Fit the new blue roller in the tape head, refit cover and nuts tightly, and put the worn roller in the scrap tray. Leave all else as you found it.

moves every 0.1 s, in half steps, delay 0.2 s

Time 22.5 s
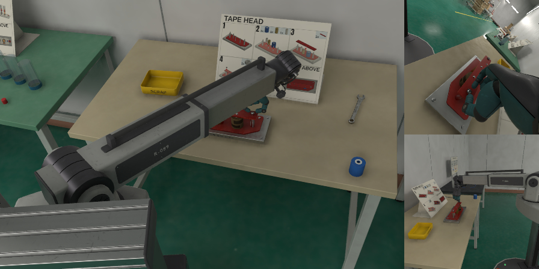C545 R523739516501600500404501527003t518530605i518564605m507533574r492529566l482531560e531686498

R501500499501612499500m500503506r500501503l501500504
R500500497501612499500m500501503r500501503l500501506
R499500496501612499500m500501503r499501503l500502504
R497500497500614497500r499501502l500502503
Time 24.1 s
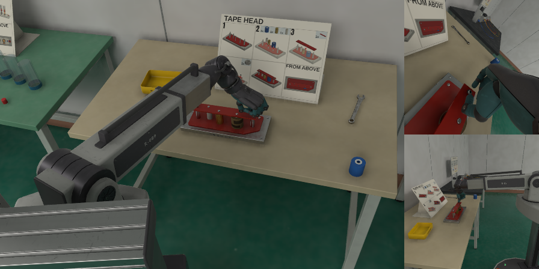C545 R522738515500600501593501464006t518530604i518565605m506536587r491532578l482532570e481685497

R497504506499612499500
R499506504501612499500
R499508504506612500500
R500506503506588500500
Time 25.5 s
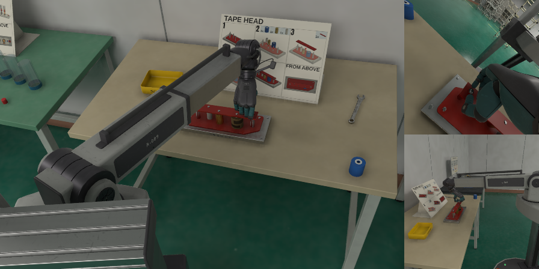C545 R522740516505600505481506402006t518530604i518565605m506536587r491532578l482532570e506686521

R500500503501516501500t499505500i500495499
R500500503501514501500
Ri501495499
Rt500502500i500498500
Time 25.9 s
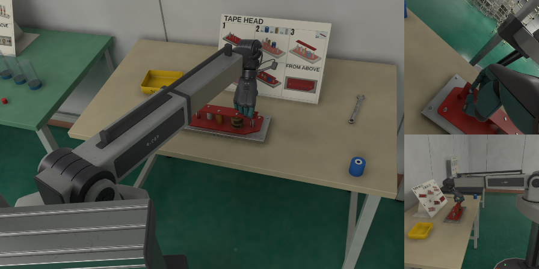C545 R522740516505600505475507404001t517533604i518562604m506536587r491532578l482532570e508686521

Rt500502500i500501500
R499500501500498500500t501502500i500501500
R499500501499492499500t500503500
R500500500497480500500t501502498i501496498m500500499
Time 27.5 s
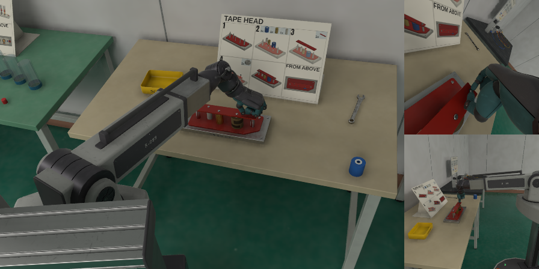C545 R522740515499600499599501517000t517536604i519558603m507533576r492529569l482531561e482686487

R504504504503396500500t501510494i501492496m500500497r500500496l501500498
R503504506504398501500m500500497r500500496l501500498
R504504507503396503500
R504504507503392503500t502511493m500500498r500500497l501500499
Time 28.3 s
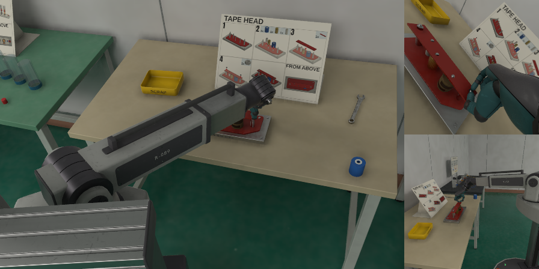C545 R523740515501600499490501600000t518536604i519558603m507533571r492529564l483531557e508686472

R497502508500384503500
R496502507501384501500
R497502506501384499500
R496502504503384494500
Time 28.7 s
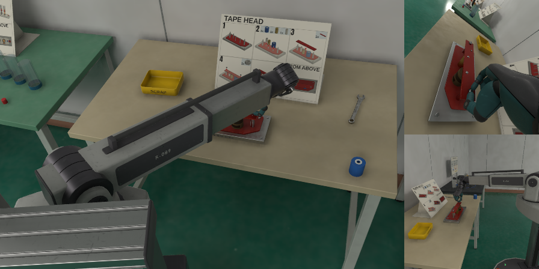C545 R523740516501600500418501558000t518536604i519558603m507533571r492529564l483531557e527687485

R494502503503384492500
R497502503501408493500
R497502503500454497500
hold
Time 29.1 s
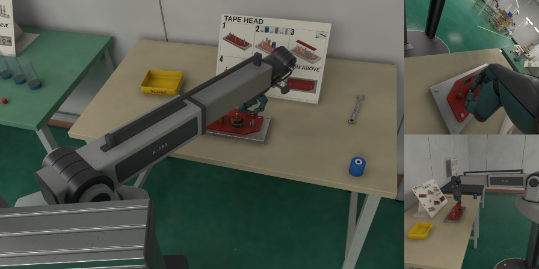C545 R523740516505600505404506472000t518536605i519558603m507533571r492529564l483531557e528686507

hold
R500502503499502501500t500509495i501494497
R500502503499504501500t500503498i500498499r500500499
R500502503500506500500t500499500i500501500r500501500l499500500
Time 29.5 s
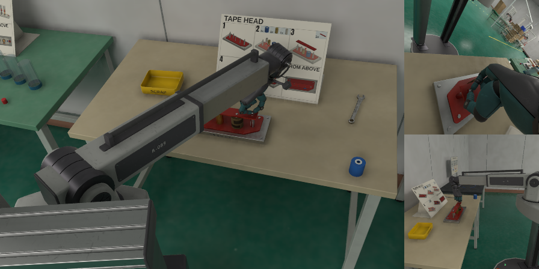C545 R523740516505600506406507467000t518536605i519558603m507533571r492529564l483531557e527686509

R500500503500510500500r499500500l499500500
R500498503499522501500t500498500r499500500l501500500
R500494503499538504500t500498500i499502501r500499500l501500500
R501492501496568507500t500496500i499504501m500500503r500500503l501500504
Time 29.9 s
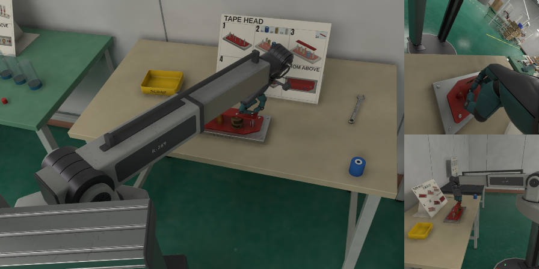C545 R523740516505600505404506473000t518536604i519558603m507533571r492529564l482531557e528686508

R504492501494596508500t500495501i499506502m500501510l500501506
R503496500496610507500t499497500m500501507r499502509l500501510
R501498499499612504500m499502510l500501506
R501500499500614503500m499502507r500501504
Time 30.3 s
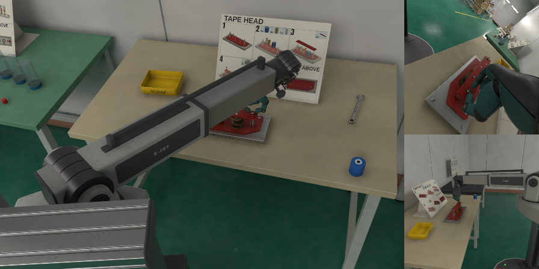C545 R523738517501600500404501527002t518531605i518563604m507533576r492529568l482531561e531686498

R501500499500614500500m499502507r500501503l500501502
R500500497500612497500m500501503r500501503l500501502
R500500497500612497500m500501502l500501502
R497500497500614497500r500501502l500500504
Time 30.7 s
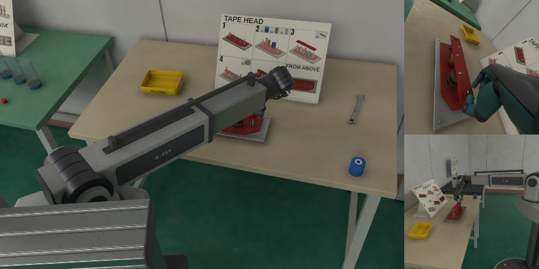C545 R524738516499600499456501590004t517531604i518565605m506535585r492531575l482532566e523685480

R497500497500612497500
R496500499500608497500m500501501r500500501l500500502
R497500500499604496500l500500501
R497500500499604496500
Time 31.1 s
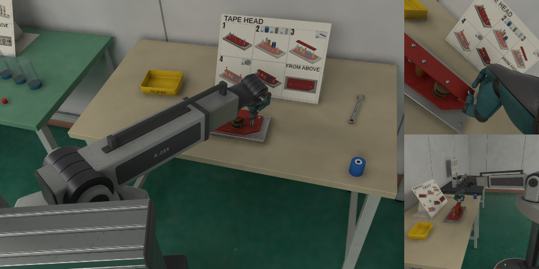C545 R524738515498600499535502594005t517531604i518565605m506536586r491532578l482532570e502685472

R497500500499602496500
R496500501499604496500
R496500501496610496500
R496500501496614496500
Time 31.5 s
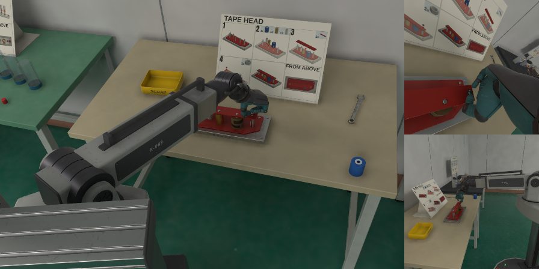C545 R523738515498600501594502535005t517531604i518565605m506536587r491531578l481532570e484685482

R497498503496612496500
R497498506496612499500
R497498506496614499500
R497502506497614500500
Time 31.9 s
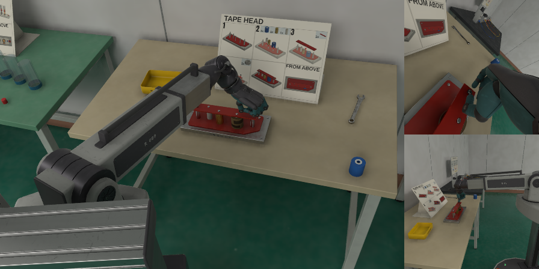C545 R522738515500600501593501464005t517531604i518565605m506536587r491531578l481532570e481685497

R497506506499614499500
R499508504501612499500
R499508504506612497500
R500506503506588500500
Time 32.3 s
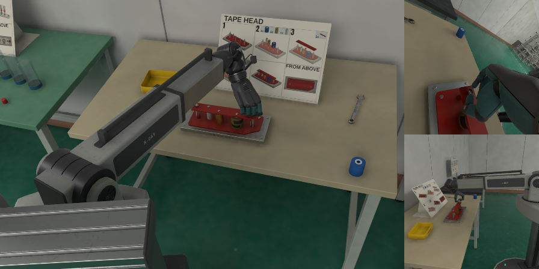C545 R522739515502600502536502407005t517531604i518565605m506536587r491531578l481532570e492686516

R499502501504552501500
R499500501501524501500
hold
hold
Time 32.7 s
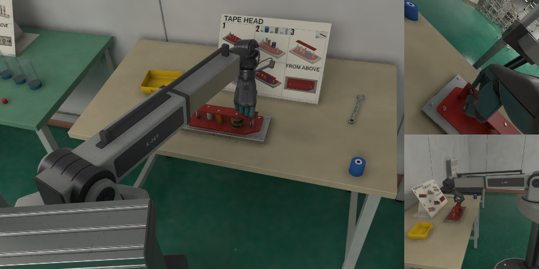C545 R522740516505600505483506402005t517531604i518565605m506536587r491531578l481532570e505686521

R499500501500502500500
R499500501500510500500t500504500i500496500
R499498501501516501500t500505499
R500498500501512501500i501495499
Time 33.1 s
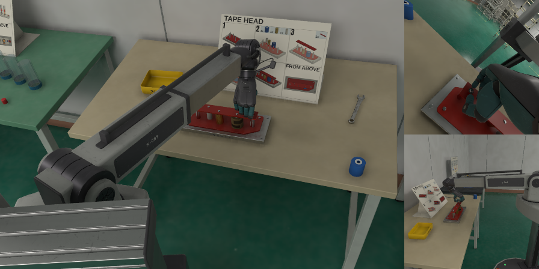C545 R522740516505600505480506402005t517531604i518565605m506536587r491531578l481532570e506686521

R500500500i501495499
Rt500501500i501495498
Rt500497500i500499499
R500500503500498500500t501501499i501497498m500499499r500499498l501500499
R500500503499494499500m500498496r500499496l501500497
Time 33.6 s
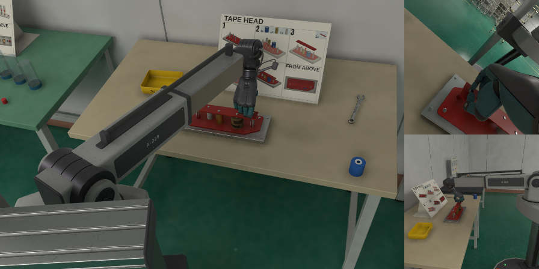C545 R522740516505600505473506404000t517535604i519559604m506536587r491531578l481532570e508686521

R501500501497480500500t501503499i501496498r500499496
R500502500497466500500t500503499i500496498m500498496r500499496l501500497
R500502500497470500500t500504498i500495498m500499496r500499496l501499498
Rr500499496l501499497
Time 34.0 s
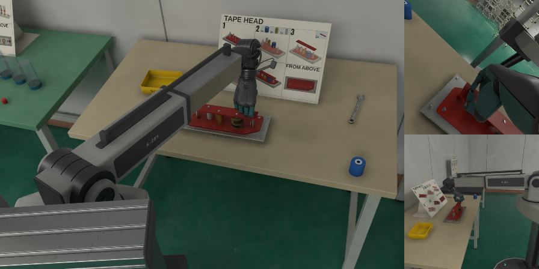C545 R522740516504600505483505402000t518536603i520557603m506535583r492531575l482532567e507686521

Rt500505497i501494497m500499496r500499496
R500500500t500506497i501493497m500499496r500499496l501500497
Rt500506496i501493496m500499496
hold
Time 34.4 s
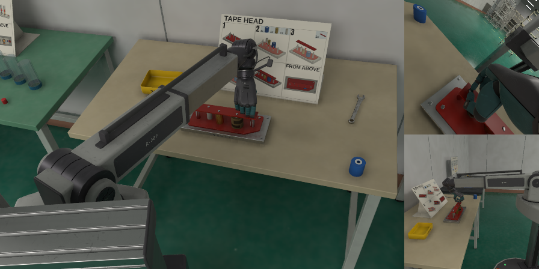C545 R522740516504600504493504400000t518536604i519558603m506534579r492529571l482531564e504686521

Rt500508495i502492495m500500497r500500497l501500498
hold
Ri502491495m500500497r500500497l501500498
Rt500504498i500496498m500499500r500500499l501500500
Rt501500500i499500500m500500502r500500502l500500502
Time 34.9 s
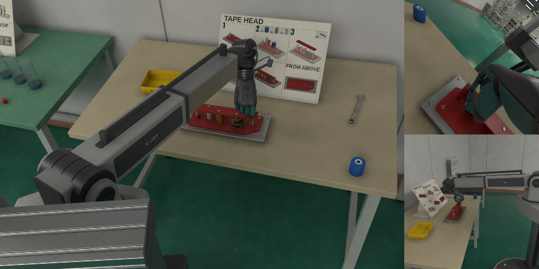C545 R522739516504600504493504400000t518536604i520557604m507533575r492529568l483531561e504686521

Rt500499500i499501500l500500502
Rt501498500
Ri499502500
Rt500497500i499503501
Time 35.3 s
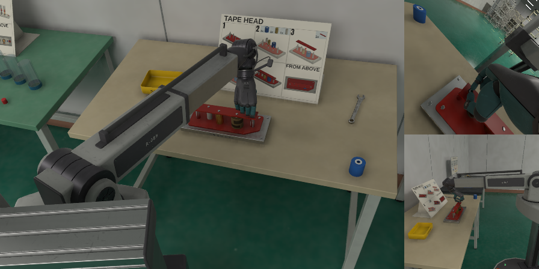C545 R522739515504600504493504400000t518536605i519558603m507533576r492529569l482531561e504686521

Rt500495501i499507501m500500502r500500501l500500502
Ri499506501m500501503r499501503l500501504
Rt500498500m500501503l500501504
R500500503m500501503r499501503l500501504
R500500503500494500500t499500499m500501503r500501503
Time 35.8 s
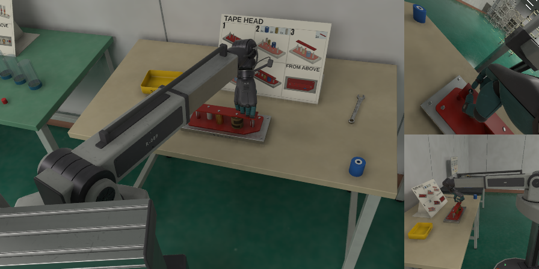C545 R522740515504600504493504400003t518531605i518564605m507533577r492529571l482531563e504686521

R499500501499486501500m500501503r500501503l500501502
R497500500500492500500m500501503r500501503l500501502
R499502501501506499500m500501503r500501503l500501502
R500502500500512500500m500501503l500500504
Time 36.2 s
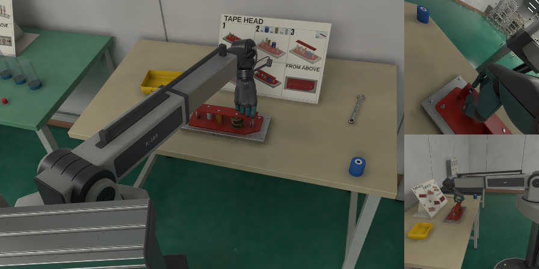C545 R522740516503600504499504400005t517530604i518565605m507535581r491531576l482532567e502686521

R500502500m500501503
R499502501500502500500m500501503
hold
hold
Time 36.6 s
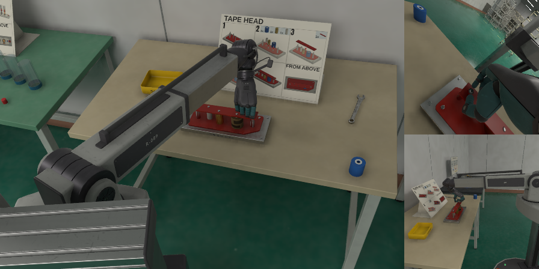C545 R522740515503600504493504400005t517530604i518565605m507536585r492532578l482532571e504687521

Rt500501500
R500498503500502500500t500504500i500496500
Rt500505500
Ri500495499
Ri501495499
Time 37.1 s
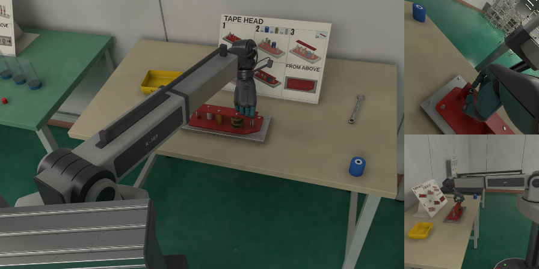C545 R522740516504600504492505400003t517532604i518564605m507536586r492532578l482532571e504687521

Rt500501500i501495499
R500500500500498500500t500502500i500500499
R501500501500494500500t500503500i500501500
R500502503497480500500t500500498i500497498l501500500
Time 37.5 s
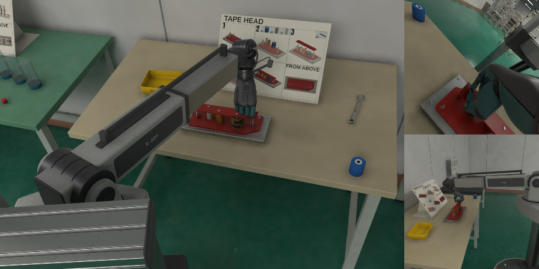C545 R522740516504600504492505400000t517535604i519559605m507536586r492532578l482532571e504686521

R500502500496462501500t501502498i501494498m500499498r500499497l501500498
R501500499494432503500m500498496r500499496l501500497
R501500499494404503500m500498496r500499496l501499497
R500502500496390501500t501504498i501495498m500499496r500499496l501500497
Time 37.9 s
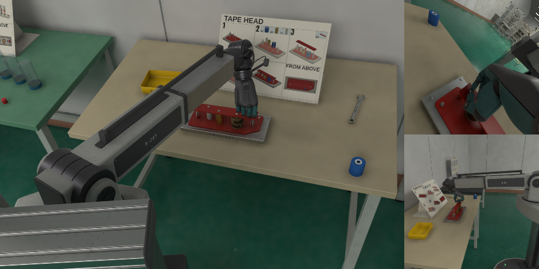C545 R522740515502600503513503401000t517535604i519558603m507536585r492531577l482532570e501687521

R501504499497388500500t501505497m500499496r500499496l501500497
R503504500500388500500t501506497i501494497m500499496r500499496l501500497
R503504500501388499500t501506496m500499496r500499496l501500497
R503504500501388499500t501507496i501493496m500499496r500499496l501500497
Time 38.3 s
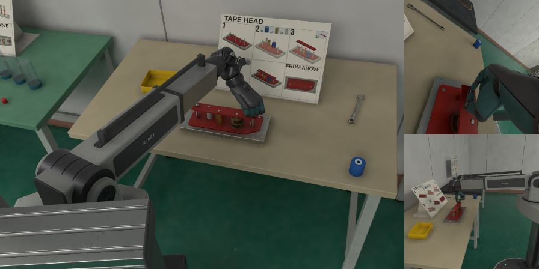C545 R522739515499600500586501449000t517536604i519557603m507534580r492530572l482531565e484686505

R503504500503388500500
R504504501503390500500t502508495i502492496m500500497r500500496l501500498
R504504501503392500500
R504504504503394500500t502509494i502491495m500500497r500500496l501500498
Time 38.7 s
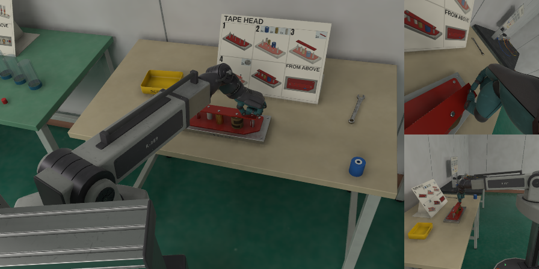C545 R523739515499600499598501518000t517536604i519557603m507533576r492529569l483531562e481686489

R503504506503398500500
R503504506503396500500t502510493i501490494m500499497r500500496l501500498
R501504507501394501500
R501504507503392503500
